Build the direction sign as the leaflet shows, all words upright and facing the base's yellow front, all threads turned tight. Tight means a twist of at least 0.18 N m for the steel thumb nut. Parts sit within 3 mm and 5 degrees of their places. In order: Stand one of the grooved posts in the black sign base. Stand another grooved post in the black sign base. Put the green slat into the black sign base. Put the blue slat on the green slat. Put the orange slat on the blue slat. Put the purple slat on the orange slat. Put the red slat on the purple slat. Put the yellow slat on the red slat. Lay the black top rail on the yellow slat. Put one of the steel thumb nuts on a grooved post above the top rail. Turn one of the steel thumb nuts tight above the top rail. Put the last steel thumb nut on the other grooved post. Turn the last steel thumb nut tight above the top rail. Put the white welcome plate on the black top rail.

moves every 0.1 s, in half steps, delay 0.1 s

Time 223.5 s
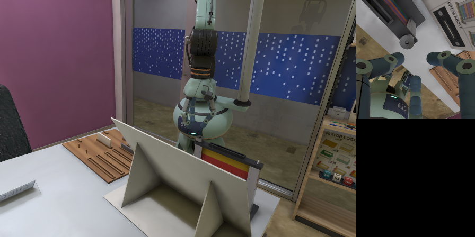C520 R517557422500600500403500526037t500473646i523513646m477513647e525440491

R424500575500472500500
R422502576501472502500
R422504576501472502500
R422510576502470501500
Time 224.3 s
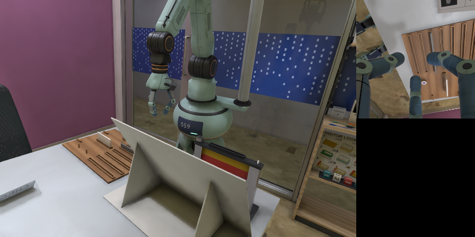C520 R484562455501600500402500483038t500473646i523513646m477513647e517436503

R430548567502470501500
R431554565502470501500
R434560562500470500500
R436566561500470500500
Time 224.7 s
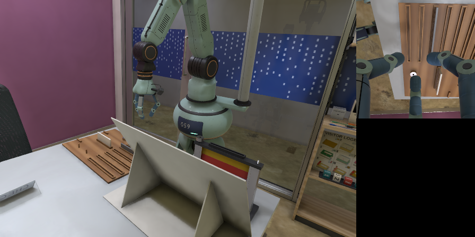C520 R468573470501600500408500461038t500473646i523513646m477513647e506441501

R438568561501472502500
R438570559501472502500
R439572557501472502500
R441570556502472501500
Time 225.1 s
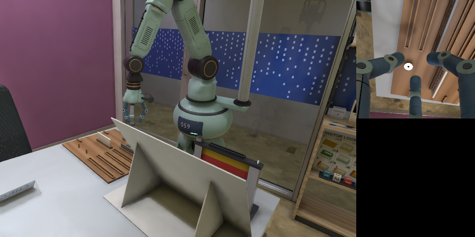C520 R455588483501600499418500442038t500473646i523513646m477513647e489449499

R446564551502476501500
R459548539501482502500
R474532526501488502500
R489516513501494502500
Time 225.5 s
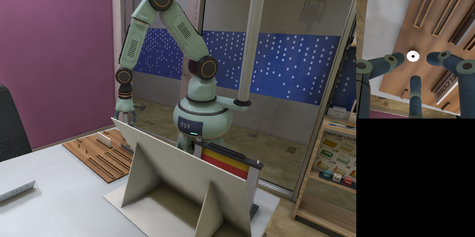C520 R445600493501600500429500430038t500473646i523513646m477513647e477458500

R497506503
hold
hold
hold
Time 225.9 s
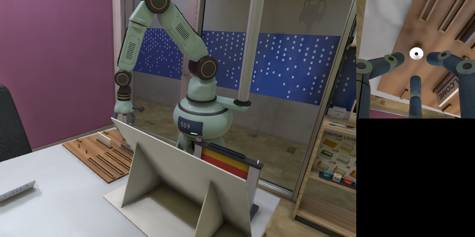C520 R444601494500600500430500429038t500473646i523513646m477513647e477458500

hold
R499500498
R499502498
hold
hold
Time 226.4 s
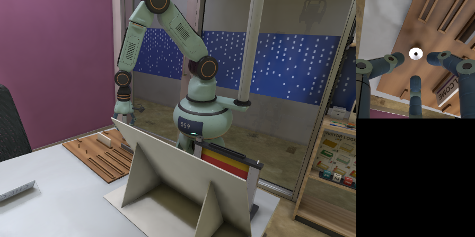C520 R444601494500600500430500429038t500473646i523513646m477513647e477458500

hold
R498516501
R498532501
R498536499
R499534498
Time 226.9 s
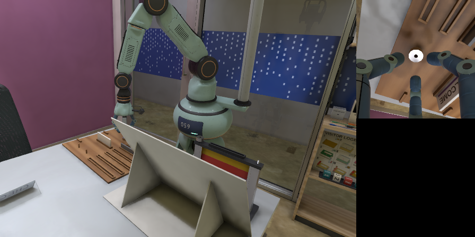C520 R444606494500600500430500429038t500473646i523513646m477513647e473463499

R500530500
R500524500
R501514502
hold
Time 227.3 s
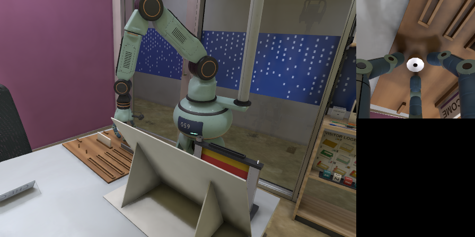C520 R443612494500600500430500429038t500473646i523513646m477513647e470467498

hold
R500500500t500504500i496498500m504498500
hold
Rt500504500i496498500m504498500
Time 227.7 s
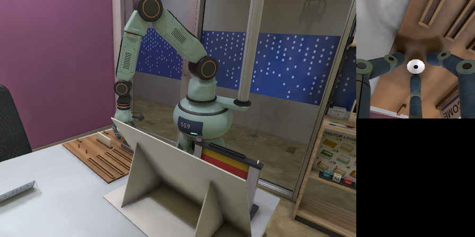C520 R443612494500600500430500429034t500475646i521512646m478512647e470467498

Rt500504500i496498500m504497500
Rt500504500i496498500m504497500
Rt500504500i496498500m505497500
Rt500502500i501500500m505498500
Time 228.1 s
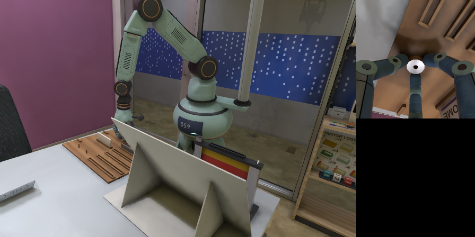C520 R443612494500600500430500429024t500480646i517510647m483509647e470467498

Rt500499500i501500500m505498500
Rt500506497i491494495m508495495
Rt500513494i483490491m514491490
Ri485491493m512492492
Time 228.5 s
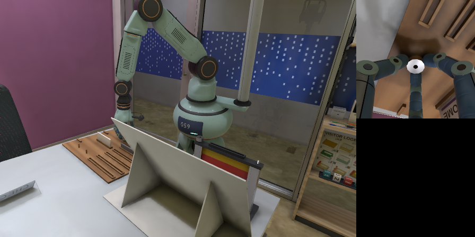C520 R443612494500600500430500429020t500481646i516509646m487508646e470467498

Rt500514494i484491492m513491492
Ri485490492
hold
hold
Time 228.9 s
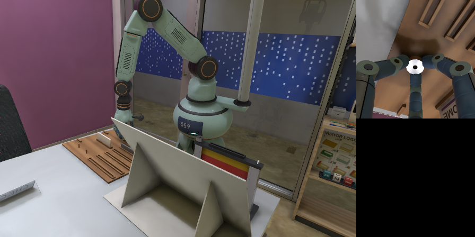C520 R443612494500600500430500429018t500481646i515509646m487508645e470467498

R500488500
R499476498
R500470500
R500470500500498500500
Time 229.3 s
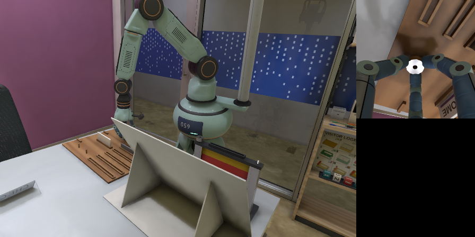C520 R443608494500600500430500429018t500481646i515509646m487508645e472463499

R500468500500490500500i486489492m512490493
R500460500499482498500
R500444500499474498500
R500432500500468500500
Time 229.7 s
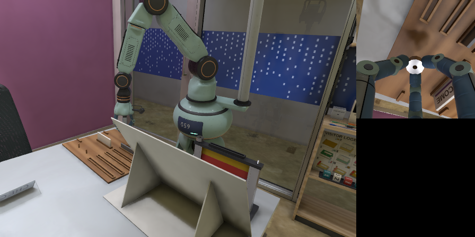C520 R443600494500600500437500422019t500481646i515509646m487507646e478457501

R500426500500464500500t500515492i486488491m514489491
R498424501500462500500t500516492i485487490m515489490
R498424501502462499500t500518491i482486489m517487489
R500424500502462499500t500520490i480485487m519486487
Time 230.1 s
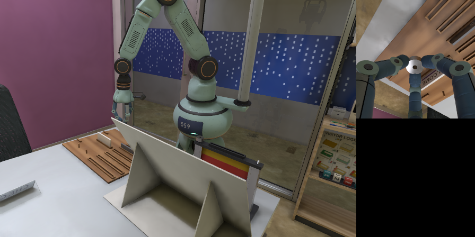C520 R443584494499600500460500408018t500481646i515509646m487507646e490447505

R499424498499462498500
R501426498499464498500m518486487
R505432495500464500500i481485487
R511440489500462500500
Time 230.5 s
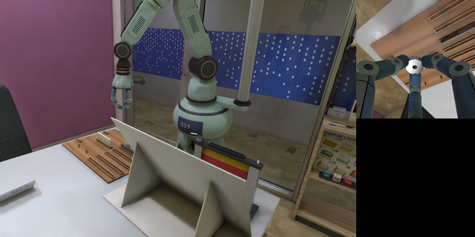C520 R444567493500600500487500401018t500481646i515508646m487507645e501440510

R520450482501462498500
R524460481501466498500
R515476487500478500500
hold
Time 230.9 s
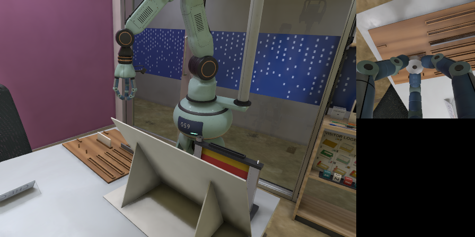C520 R448557490500600500514500401018t500481646i515508646m487507645e509436511

R500500500i481484487
hold
R503498497500498500500
R518490484500484500500i482484487m517485488
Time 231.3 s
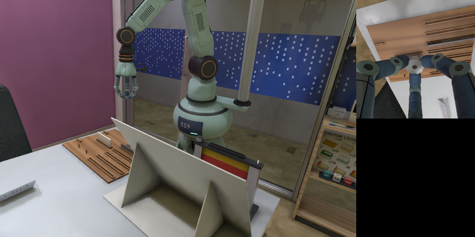C520 R448557490500600500515500401018t500481646i515508646m487507645e509436511

R536484471500470500500
R547486462500464500500
R554492456499462498500
R557496453499462498500
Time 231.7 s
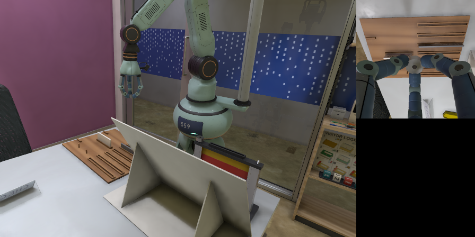C520 R456554483499600500536501407018t500481646i515508646m487506645e516434512

R557498451500464500500
R559500450500464500500
R559500450498462499500
R559500452498462499500
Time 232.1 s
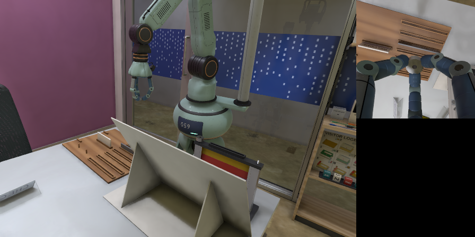C520 R469554472499600501561501421018t500481646i515508646m487506645e521433512

R559500452499462498500
R559500452499462498500t500521489m516486489
R559500450499462498500
R559500450499462498500
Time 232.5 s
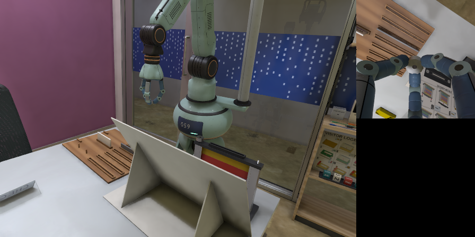C520 R482554462499600500581501441018t500481646i515508646m487506646e523433511

R559500450499464498500
R559500452499464498500
R559500452498462499500
R559500450498462499500
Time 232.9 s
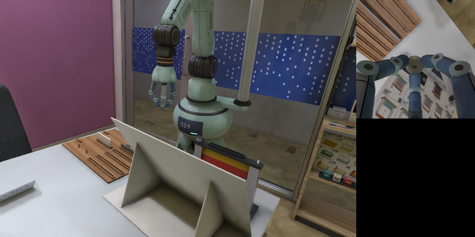C520 R495554451499600501594501466018t500481646i515508646m487506646e524434508

R559500450499462498500i483484488m515485489
R559500450499462498500
R559500450499464498500
R559500450499464498500
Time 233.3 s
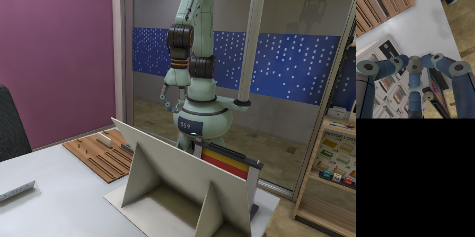C520 R508554440499600500600501494018t500481646i515508646m487506646e525435502

R559500450499462498500
R559500450499462498500
R559500450498462499500
R559500452498462499500
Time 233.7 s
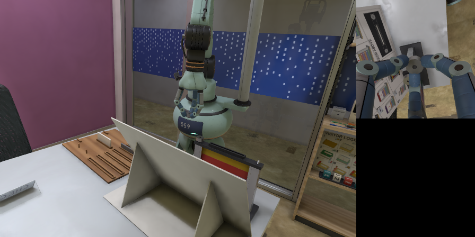C520 R521554429500600501598500522018t500481646i515508646m487506646e528438495

R559500452499464498500
R559500450499464498500
R559502450500462500500
R559502452500462500500
